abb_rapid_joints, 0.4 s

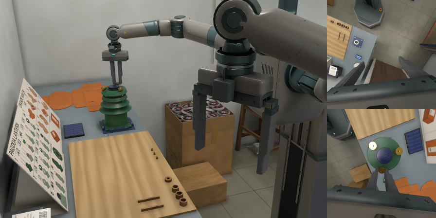R joints 109 75 -115 66 -83 86 -74, 538 -734 230, 0 0 -100, 90 -43 0, 22. L joints 126 72 -99 106 -72 110 -111, 478 476 439, 0 0 -100, -54 84 0, 128. Torso joints 764. Base. Camera 748 1001 770, -24 -90 -38, -96 26 -2
T_ROB_R: MoveAbsJ [108.8,74.7,-115.1,66.4,-82.8,85.6,-74.2], vmax, fine, tool0;
T_ROB_R: g_MoveTo 22.4;
T_ROB_L: MoveAbsJ [126.1,72.2,-99.5,106.3,-72.1,110.3,-110.6], vmax, fine, tool0;
T_ROB_L: g_MoveTo 128.0;
Set_torso [764.1];
Set_base [0.0,0.0,0.0];

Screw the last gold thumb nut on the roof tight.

T_ROB_R: MoveAbsJ [109.9,75.0,-116.6,67.5,-82.5,85.2,-19.3], vmax, fine, tool0;
T_ROB_R: g_MoveTo 0.0;
T_ROB_L: MoveAbsJ [126.0,72.2,-99.5,106.3,-72.2,110.2,-110.6], vmax, fine, tool0;
Set_torso [764.9];
Set_base [0.0,0.1,0.0];
